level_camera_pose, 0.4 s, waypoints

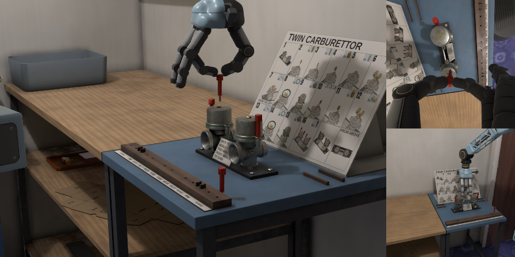R 52 231 1431, 1 100 0, -97 1 -24, 7, tips 0 -18 158, 30 95 176, 0 13 160, -30 95 176. Base. Camera 1232, -1 24 97, 100 3 0
R513558608501600500403501476007t500500500i500500500m500500500r500500500 B500500500

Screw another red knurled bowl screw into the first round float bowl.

R517566607501600501417501444000t500507496m500491496
